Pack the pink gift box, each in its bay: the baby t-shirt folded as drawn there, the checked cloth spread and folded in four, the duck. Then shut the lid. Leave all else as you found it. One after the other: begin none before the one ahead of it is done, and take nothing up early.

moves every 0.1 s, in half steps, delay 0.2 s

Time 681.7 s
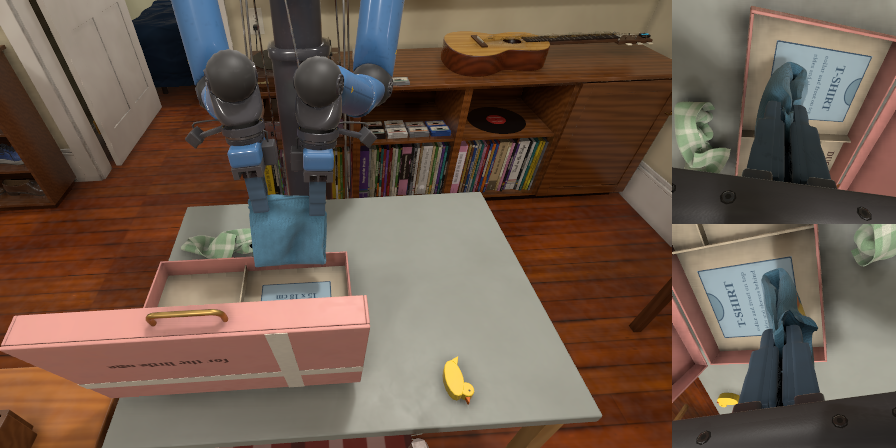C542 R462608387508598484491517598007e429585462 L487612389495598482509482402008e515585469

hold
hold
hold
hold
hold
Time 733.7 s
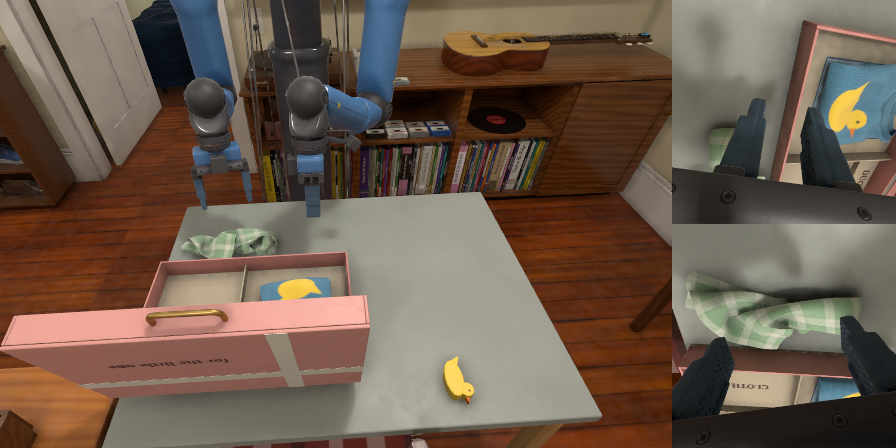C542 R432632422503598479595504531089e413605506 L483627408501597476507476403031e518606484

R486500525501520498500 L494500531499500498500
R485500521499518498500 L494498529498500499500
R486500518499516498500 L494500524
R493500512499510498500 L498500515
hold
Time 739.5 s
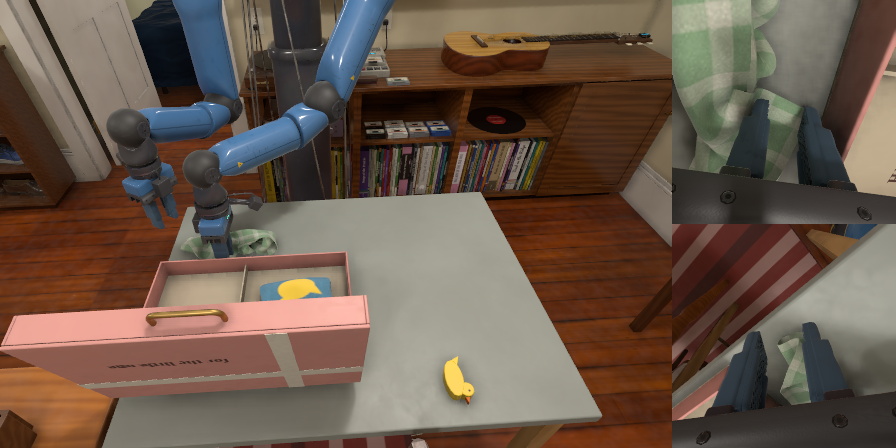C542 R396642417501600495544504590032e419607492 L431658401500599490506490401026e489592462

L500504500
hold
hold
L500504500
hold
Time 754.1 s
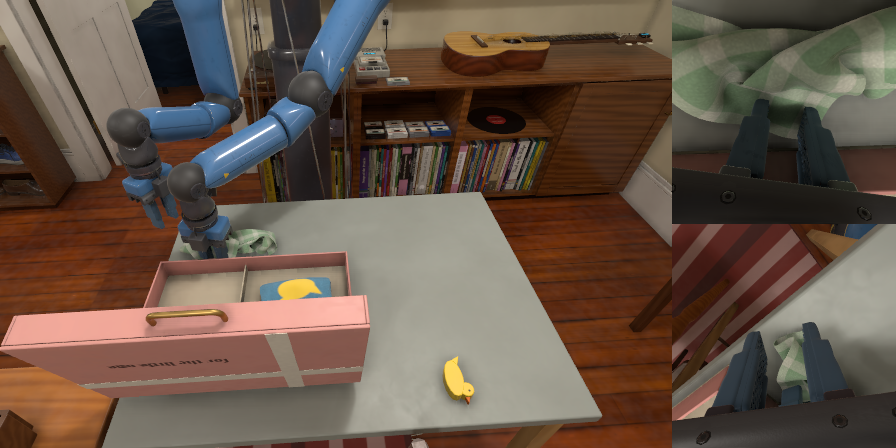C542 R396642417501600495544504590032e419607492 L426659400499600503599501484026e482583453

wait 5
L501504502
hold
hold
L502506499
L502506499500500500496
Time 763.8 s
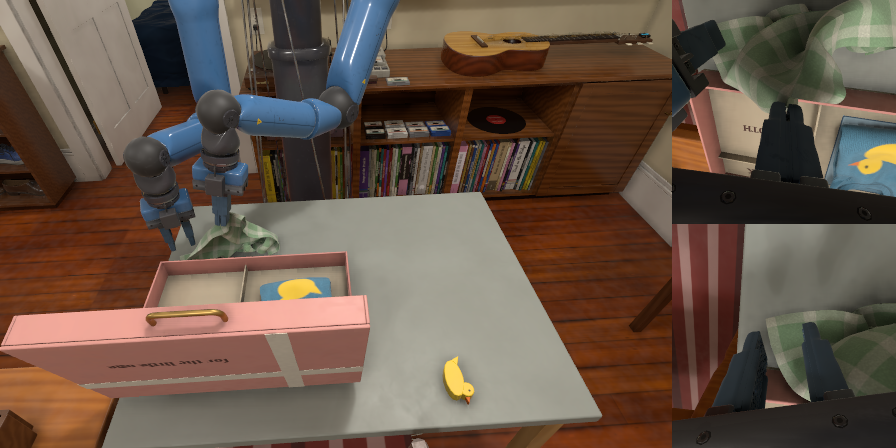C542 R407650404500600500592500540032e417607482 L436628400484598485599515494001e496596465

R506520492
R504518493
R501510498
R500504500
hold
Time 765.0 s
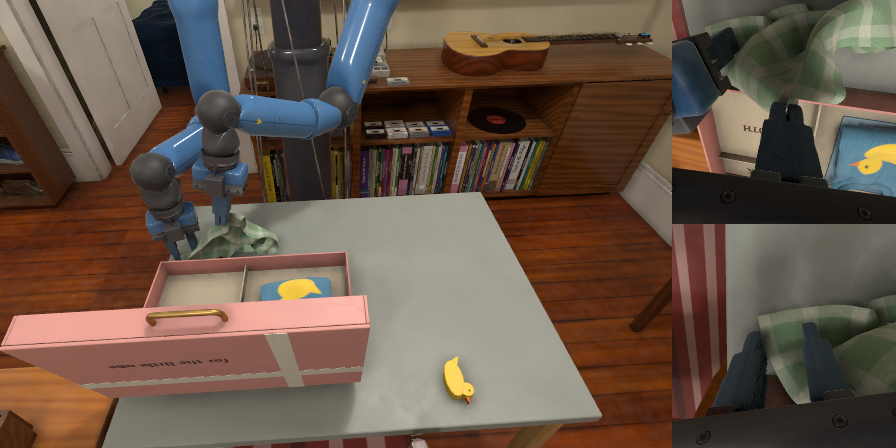C542 R409656402500600500593500538032e417607481 L436628400484598485599515494001e496596465

R504508505
R502506501500500500497
R500504500500500500508
R500504500
R500504500
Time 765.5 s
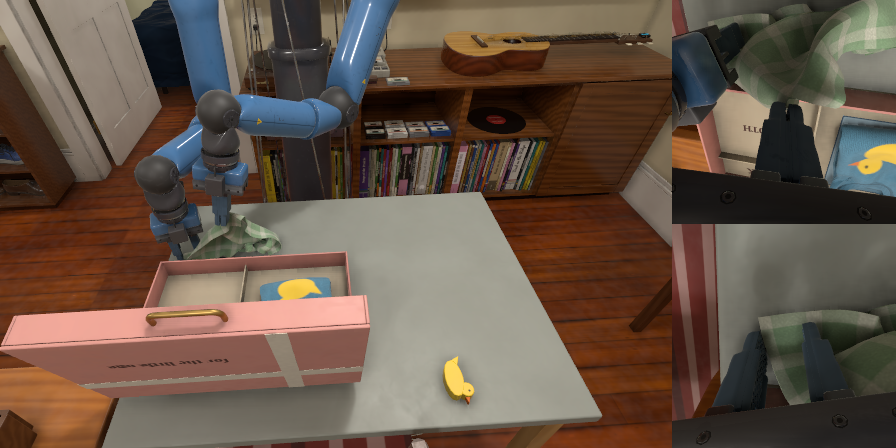C542 R410658403500600501593500538032e417607482 L436628400484598485599515494001e496596465

R500504500
R500504500
hold
R501502502
R500504500
hold
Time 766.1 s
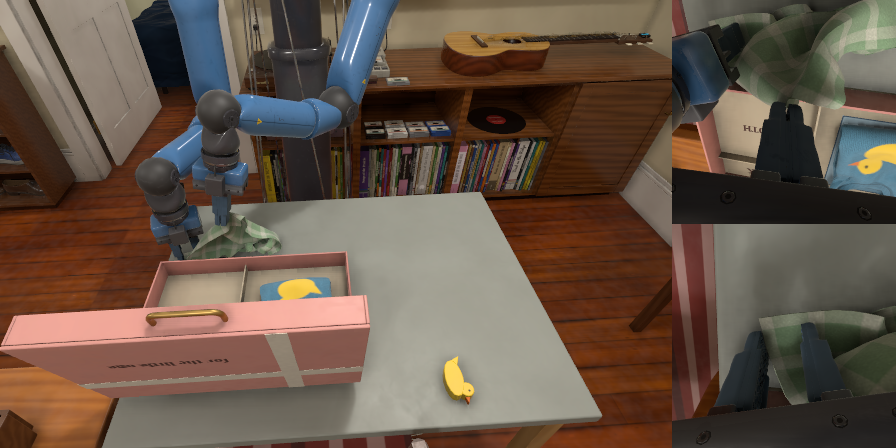C542 R410659403500600500593500538030e417607482 L436628400484598485599515494001e496596465

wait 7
R501504502500500500497
hold
R502504501500500500493
hold
R503506503500500500495
R503504503
R503504503500500500496
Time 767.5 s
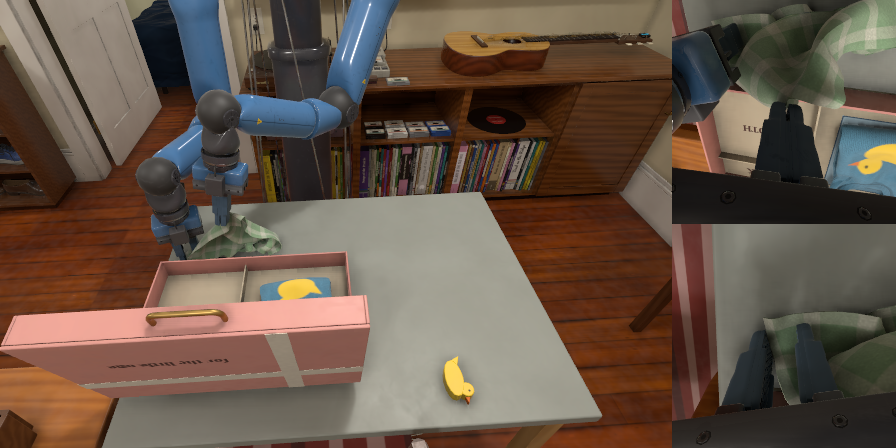C542 R410659403500600500593500538023e417607482 L436628400484598485599515494001e496596465

R504506501
R504506501500500500496
hold
R503504503499500498497
R503506503
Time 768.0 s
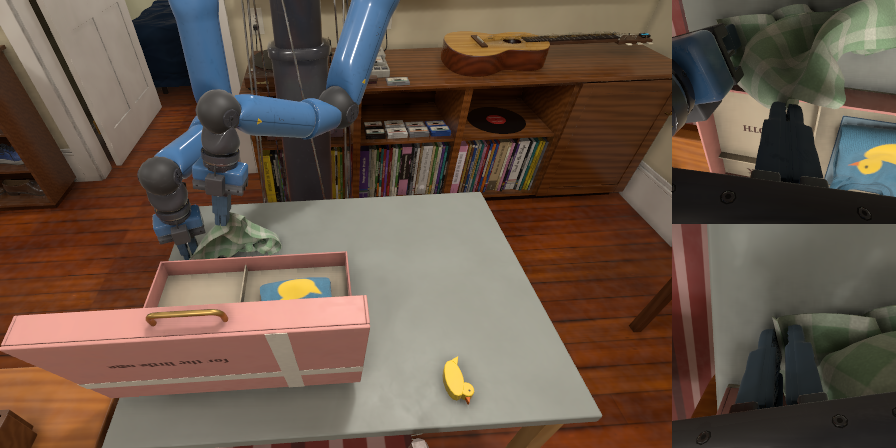C542 R410659403499600500593501538010e417607483 L436628400484598485599515494001e496596465

R502506501500500500495
R505506503
hold
hold
hold
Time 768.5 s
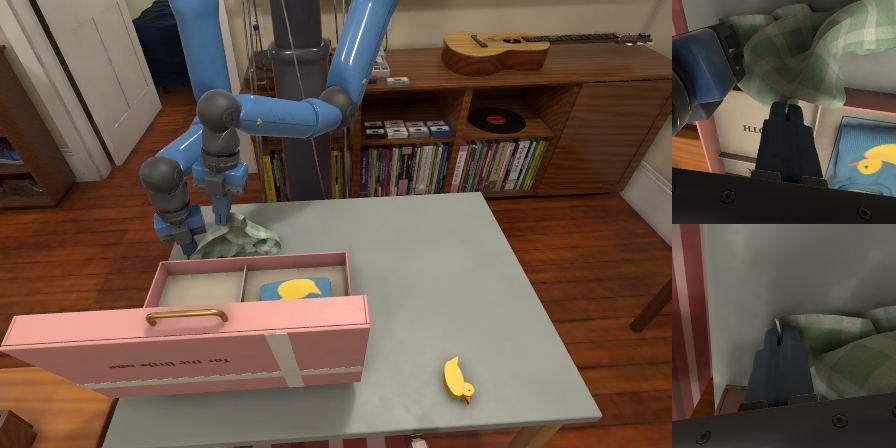C542 R411659404500600500593500537002e417607483 L436628400484598485599515494001e496596465

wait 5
R501496504500494500500 L505498503498500501500
R504486505498486499500 L512498505496498499500
R503478503494484500500 L514498506
R502474506494484500500 L515496508496498499500
R504472505494482500500 L517496510496498499500
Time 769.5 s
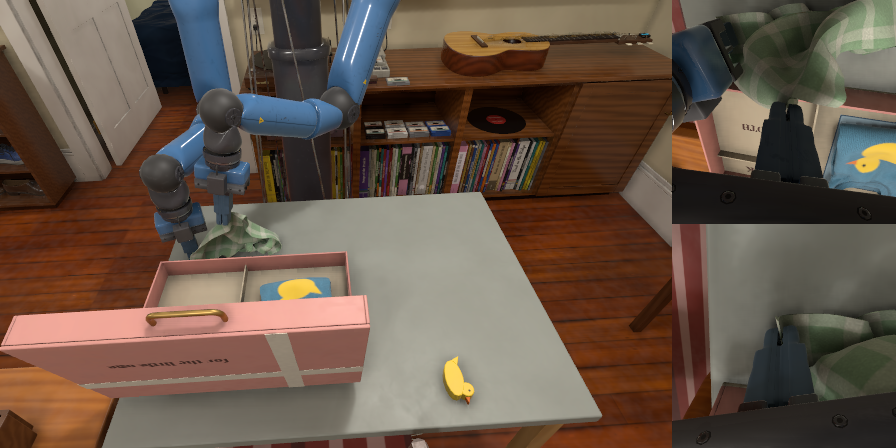C542 R412658404500600499591500542002e417607484 L437628400484597484599515494001e497597466

R503472503494480502500 L517496510495500497500
R503474503494480502500 L519498509495500497500
R505474503494480500500 L519498509494498500500
R505474505492480500500 L521496509494498500500
R505476505492478502500 L521496509493498498500
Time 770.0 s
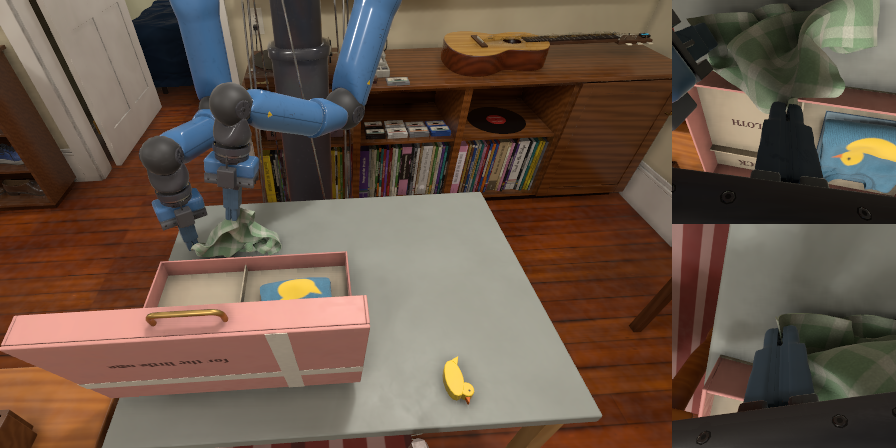C542 R412651405500600493582504557002e418607488 L442627403486597479599513495001e500599470

R505476505493478504500 L521498509495498497500
R505476503493478504500 L521498509495498497500
R507476502493476504500 L523498508493498498500
R507476504495476504500 L523498508496498499500
R507476504493476504500 L523498508498496499500
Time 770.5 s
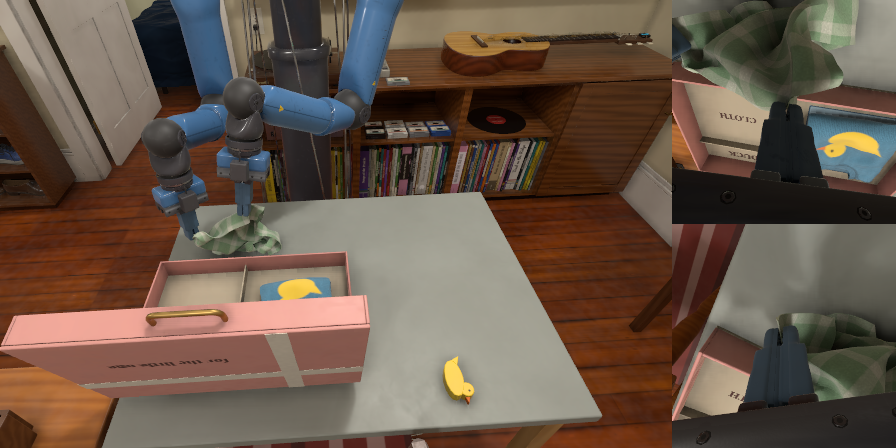C542 R414644406500599486569510572002e418607492 L447626405488596473599511496001e504602474

R509478504493476504500 L525498508498496499500
R509478504493478504500 L523498508497496497500
R511478503493478504500 L523498508497498497500
R511478503493476504500 L523498508496498499500
R511478503493476504500 L525498508498496499500
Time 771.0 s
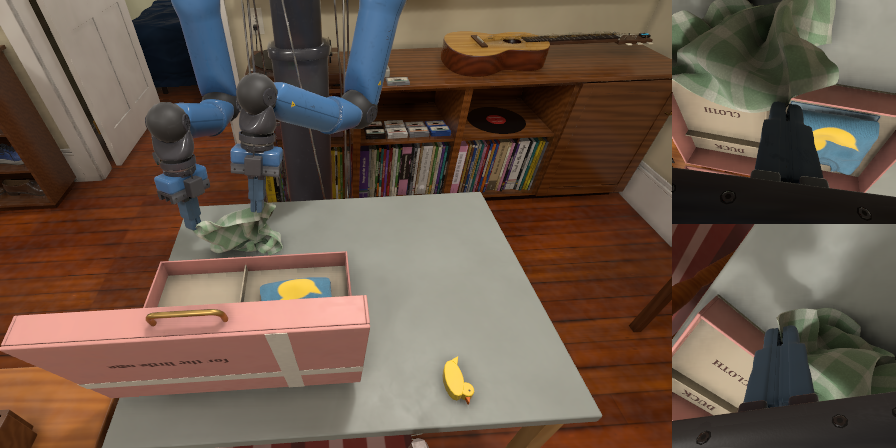C542 R416637407500598479551518584002e418607495 L454626407491595470600509499001e508604478

R511480503493476504500 L525498508498496499500
R511482503493478504500 L523498508497498497500
R513482503493478504500 L523498508497498497500
R513484503493478504500 L523498506498498499500
R513486503493478504500 L523500506498496499500
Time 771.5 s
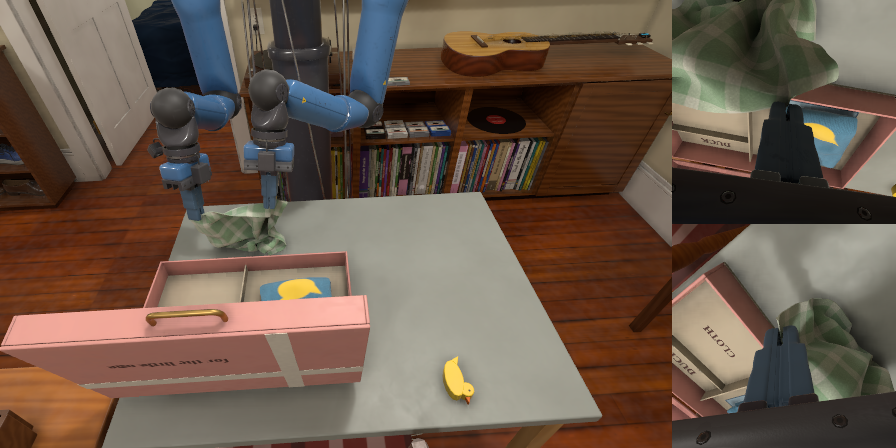C542 R419632408501596473530526592002e418607498 L461625409493594467600508501001e512605482

R513486503493480504500 L523500506
R513488503495480504500 L520498505498498499500
R513488501495480504500 L520498505497498497500
R513490501495482504500 L520500505
R513492501495484504500 L518500505498498499500
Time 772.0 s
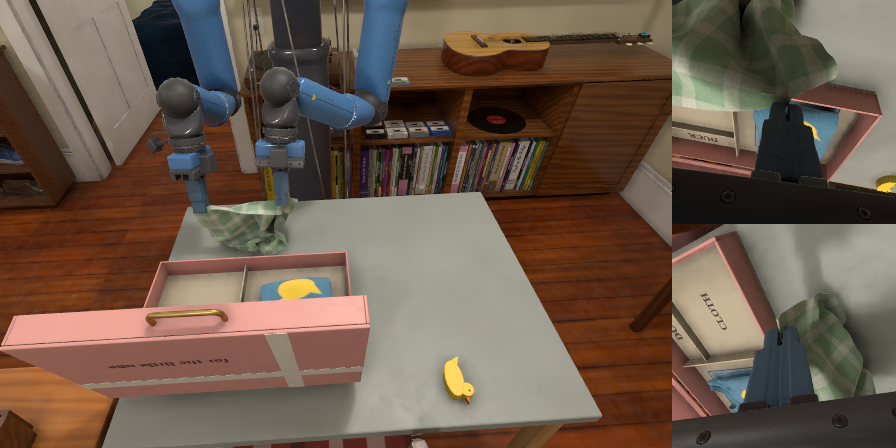C542 R422628409503595468512532594002e417606500 L466625411495593465600507503001e516606486

R511492503495484504500 L516500504498496499500
R509494504496486501500 L513498503
R506496500498492501500 L509498502
hold
hold
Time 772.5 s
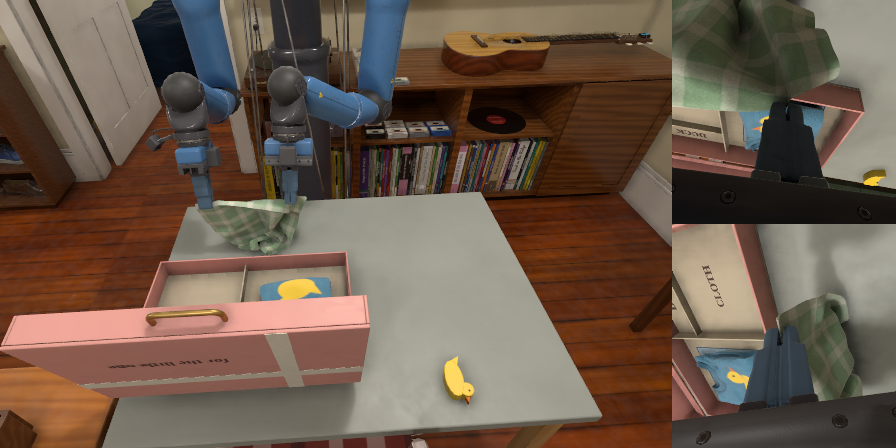C542 R426626409506593464495537593002e417606502 L471625412498593462600505505001e518607489

hold
hold
hold
hold
hold
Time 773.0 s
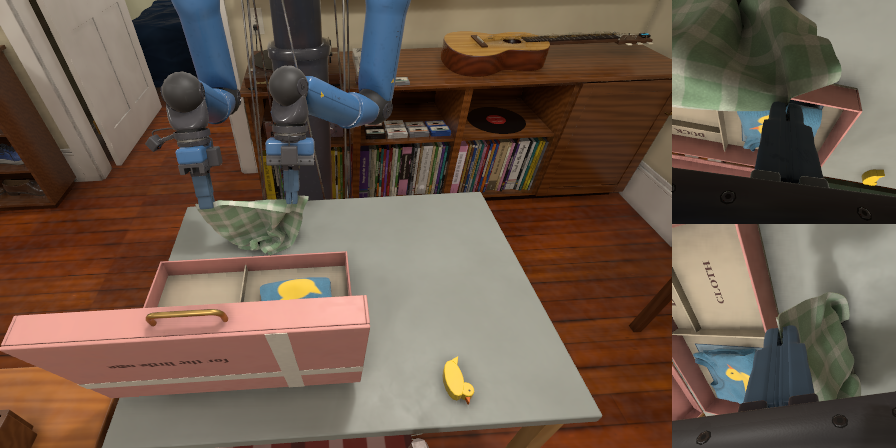C542 R426625409507593464494537593002e416606502 L472625412498593463600505505001e519607489

R500494500e499494502 L500494500e501494502
R500482500e499482502 L500482500e501482502
R500468500e499468502 L500468500e501468502
R501456502e500460500 L500456500e500460500
R501448502e499458498 L500448500e498458499
R500448500e501458496 L500446500e497458497
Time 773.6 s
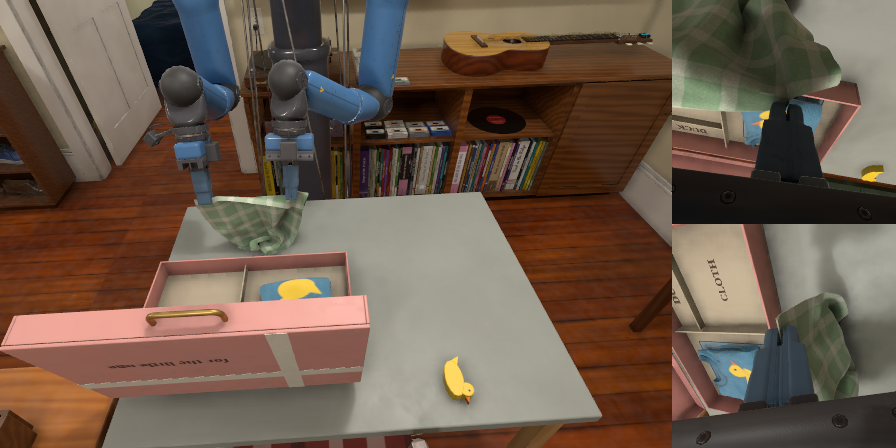C542 R426623409507593464494537593002e416602502 L472622412498593462600505505001e519603489

R500454500e499458498 L500454500e500458500
R500460500e501458502 L500460500e502458501
R500458500e501458502 L500458500e501458502
R500458500e501458502 L500458500e501458502
R500456500e500458500 L500458500e501458502
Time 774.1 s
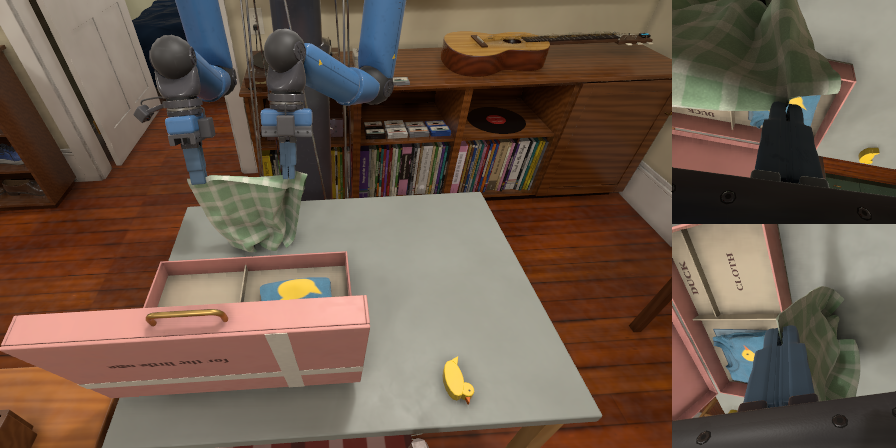C542 R426608409507593464494537593002e417591501 L472607412498593462600505505001e518591488

R500458500e501458502 L501458502e501458502
R500458500e501458502 L500458500e501460502
R500460500e499458502 L500460500e501458502
R500462500e499458504 L500464500e503458503
R500472500e498458509 L500472500e506462507
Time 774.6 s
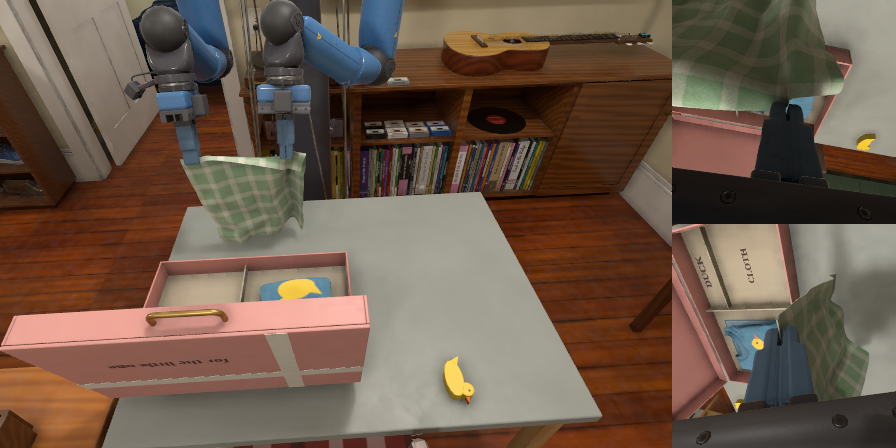C542 R426596409507593464494537593002e417579501 L472596412498593462600505505001e518579488

R501486502e500476506 L500484500e504478505
hold
hold
hold
R499498498
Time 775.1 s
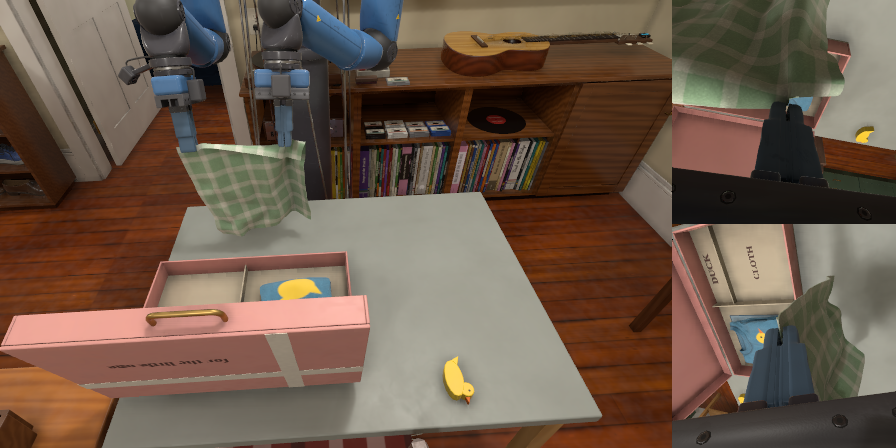C542 R426591409507593464494537593002e416571502 L472590412498593462600505505001e519572489

hold
hold
hold
hold
hold
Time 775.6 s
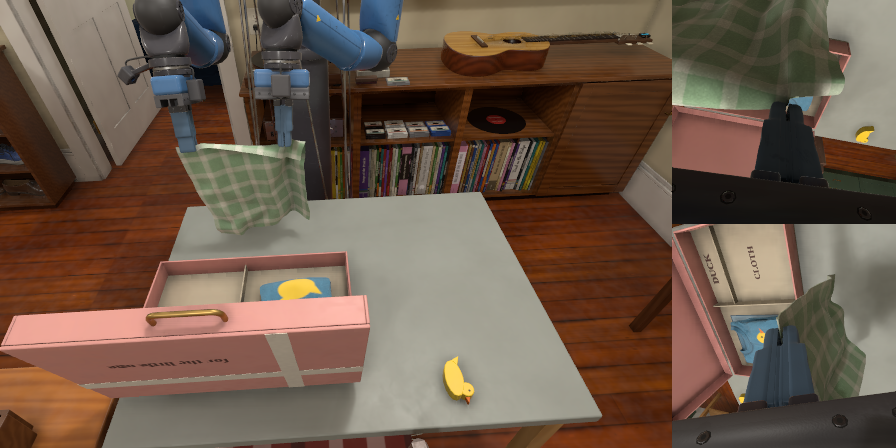C542 R426591409507593464494537593002e416571502 L472590412498593463600505505001e519572489

hold
hold
hold
hold
hold
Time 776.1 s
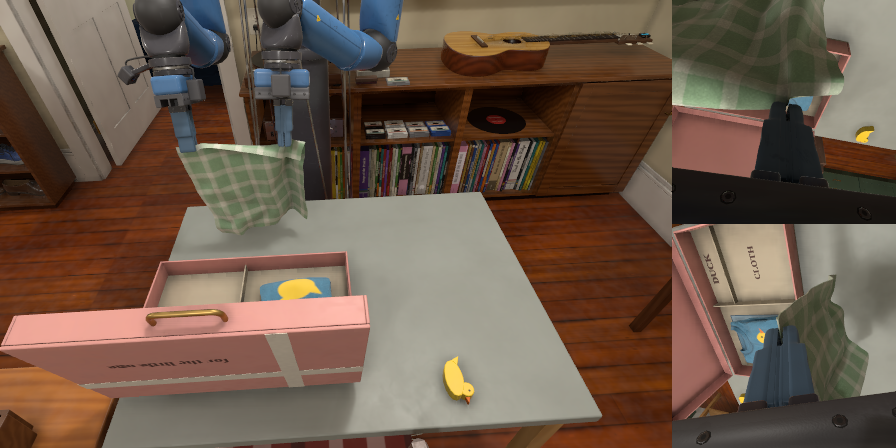C542 R426591409507593464494537593002e416571502 L472590412498593463600505505001e519572489

hold
hold
hold
hold
hold
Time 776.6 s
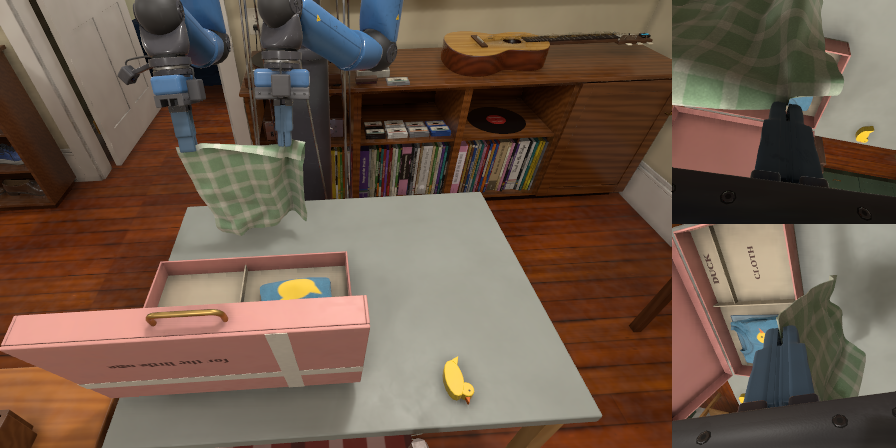C542 R426591409507593464494537593002e416571502 L472590412498593462600505505001e519572489

hold
hold
hold
hold
hold
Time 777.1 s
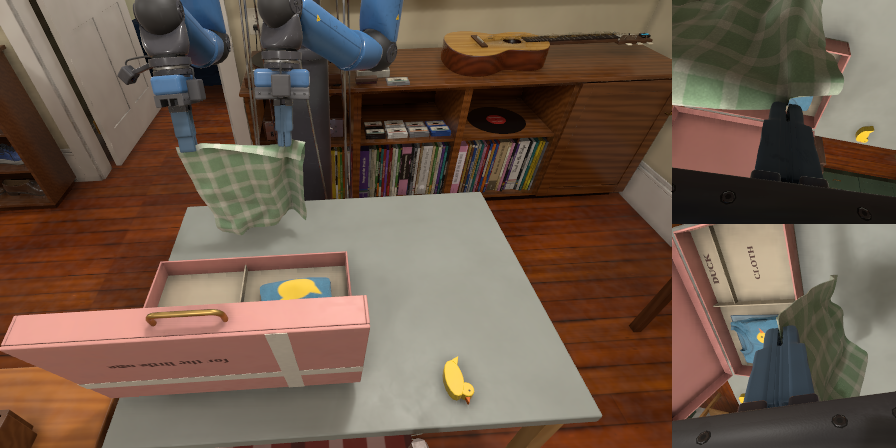C542 R426591409507593464494537593002e416571502 L472590412498593462600505505001e519572489

B500504500
B499513500
B498523500
B496532500
R511496503499500502500 B496540500
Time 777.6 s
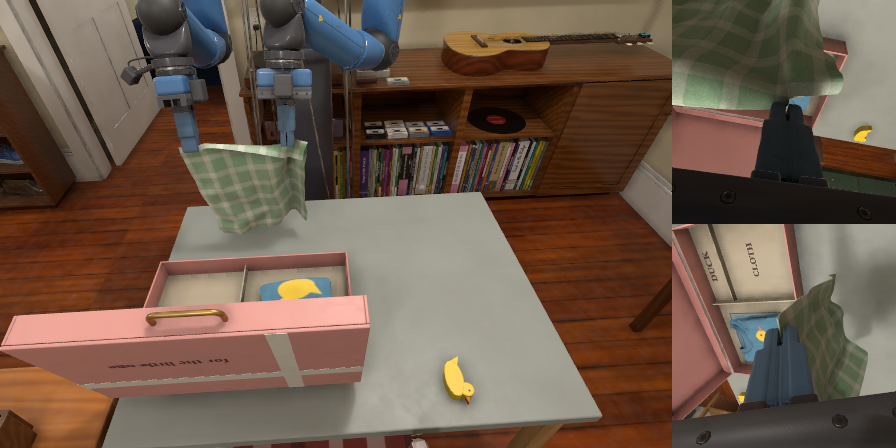C542 R427591409507593464494537593002e419571502 L473590412498593463600504505001e521572489

B495547499
B495550499
B495551500
B495551500
B495549499
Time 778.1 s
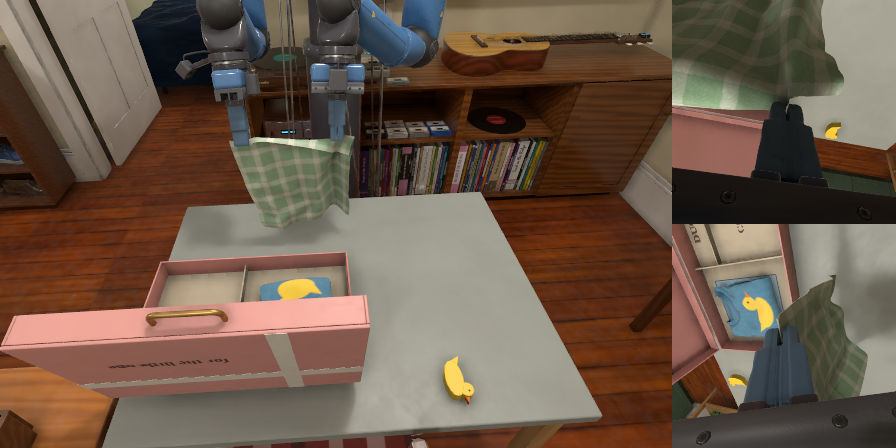C542 R454590414506593463494537593002e441571507 L499590417497593462600505505001e543572493

B496546499
B497540500
B497533500
B497525500
L494500500 B498516500
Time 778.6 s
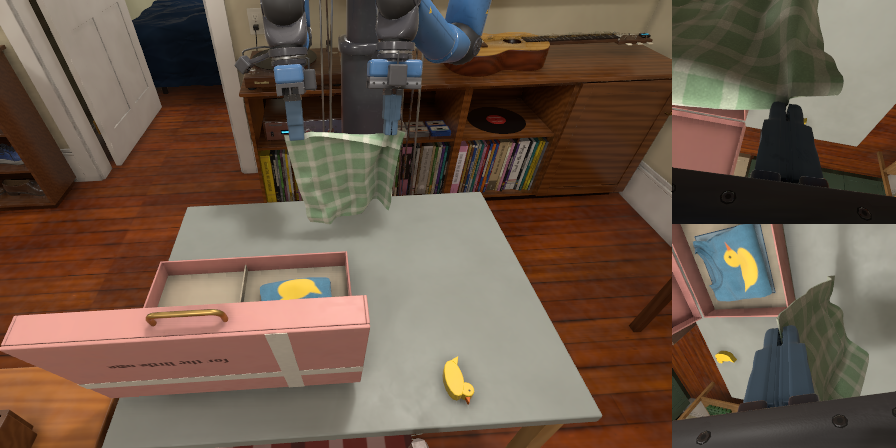C542 R479590419506593463494537593002e467571512 L524590422497593462600505505001e569572498

hold
hold
hold
hold
hold
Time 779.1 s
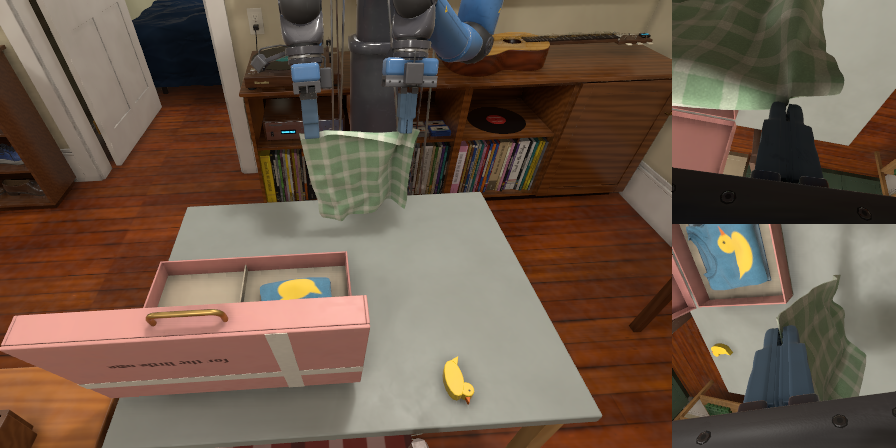C542 R484590420506593463494537593002e474571513 L529590423497593462600505505001e576572499

hold
B500500500
hold
hold
hold
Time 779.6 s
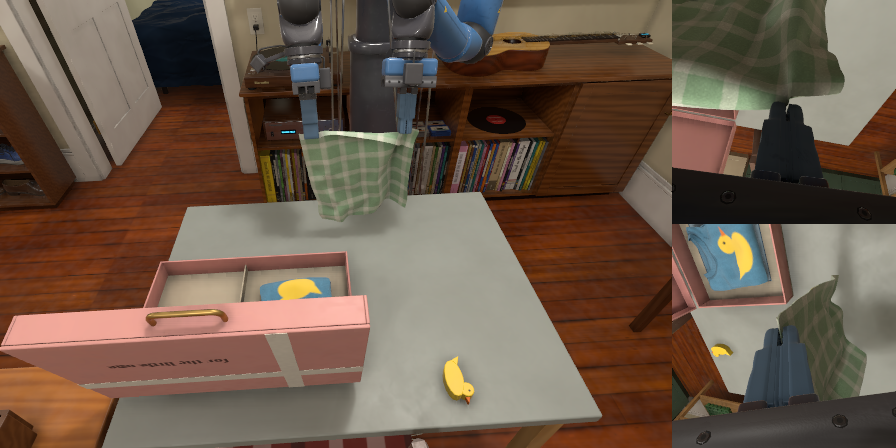C542 R484590420506593463494537593002e474571513 L529590423497593462600505505001e576572499

hold
hold
hold
hold
hold
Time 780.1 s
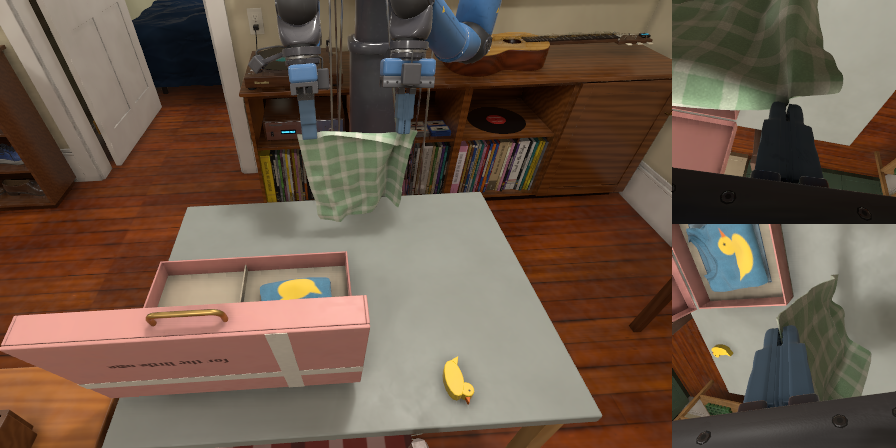C542 R483591420506593463494537593002e474571513 L529590423498593463600505505001e576572499

hold
hold
hold
R510500507498500501500 L512500505498500501500
R521502515496500501500 L522502512
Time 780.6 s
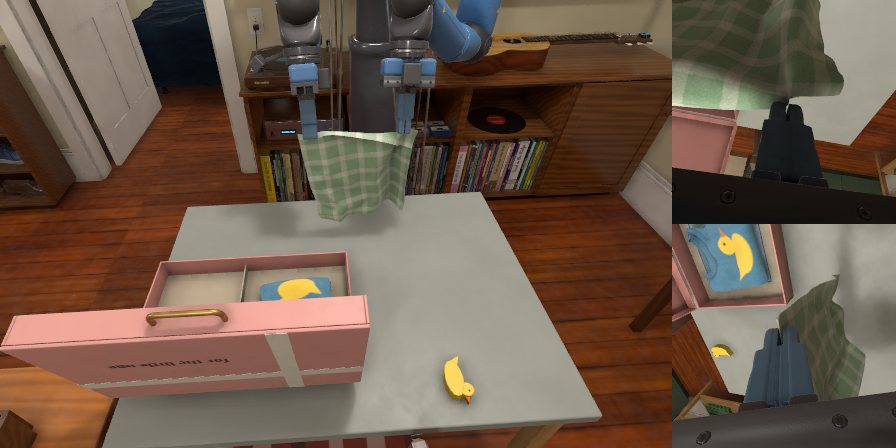C542 R483591420506593463494537593002e474571513 L529590423498593463600505505001e576572499

R526502520496500499500 L530502517496500499500
R529502521496500499500 L532500518494500500500
R531502520494498500500 L534502517494498500500
R531504520494498500500 L534502517496498499500
R533504522496500499500 L536502519495500497500
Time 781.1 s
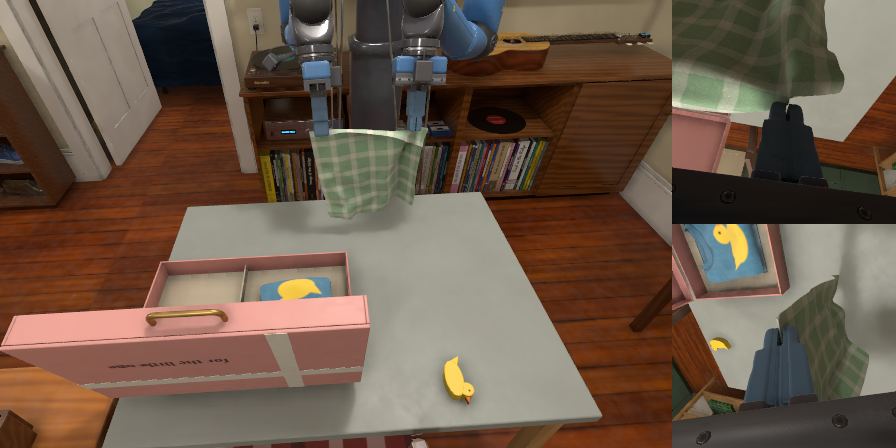C542 R490591424506591460494540591002e471570518 L536590426497591459600505505001e581572505

R534504524494500500500 L539504520495500497500
R536504523494500500500 L539504520494500500500
R536504525494500500500 L541502522494498500500
R534504526494500500500 L541502522493498498500
R534504524494500500500 L539504520493500498500
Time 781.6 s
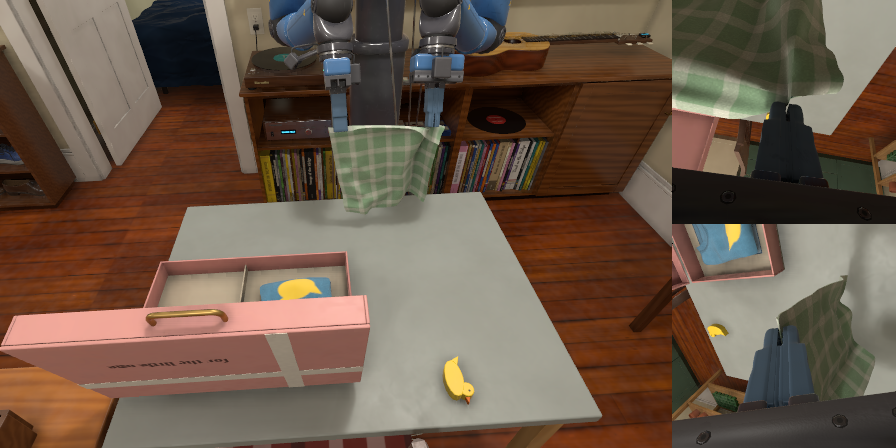C542 R499592430507589455494545589002e463568524 L546591431498589454600504505001e589572516

R531504522494500500500 L538504518495500497500
R531504520494500502500 L536502519496498499500
R528504519496500501500 L536502517496498499500
R526504520496500501500 L533502516495500497500
R524502518496500501500 L532504516495500497500
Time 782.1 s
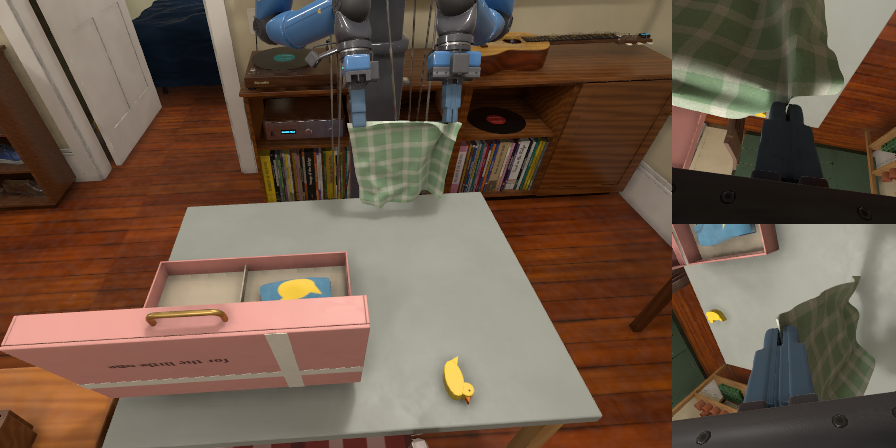C542 R509594437507586450494551586002e454566523 L556592437499586450600504505001e596569528

R521502515496500501500 L529502513
R511502509 L517500508498498499500
hold
hold
hold
